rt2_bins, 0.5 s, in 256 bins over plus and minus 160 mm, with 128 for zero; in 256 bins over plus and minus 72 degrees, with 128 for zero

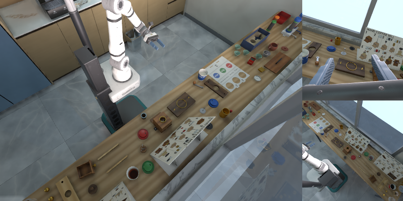R 343 -121 362, 8 -97 -23, -92 -16 35, 73. Base. Camera -310 -801 1212, 32 38 -87, 77 -64 1

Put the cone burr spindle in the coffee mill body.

0 52 68 132 151 146 93 163 128 128 128
